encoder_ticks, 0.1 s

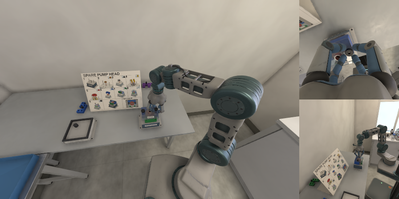R joints 28 -84 9 102 0 69 -168, 409 215 1002, 0 0 -100, -73 -68 0, 31, tips 0 -25 157, 26 0 157, 0 25 157, -24 0 157. Torso joints 567. Base. Head 12 49. Camera 17 179 1536, 65 13 -75, 20 -98 0
2370,1094,2147,3210,2053,2832,140,31,0,-25,157,26,0,157,0,25,157,-24,0,157,567,0,0,2048,2180,2602

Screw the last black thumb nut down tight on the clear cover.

2370,1094,2147,3210,2052,2831,142,23,0,-21,157,21,0,157,0,20,157,-21,0,158,567,0,0,2048,2179,2602
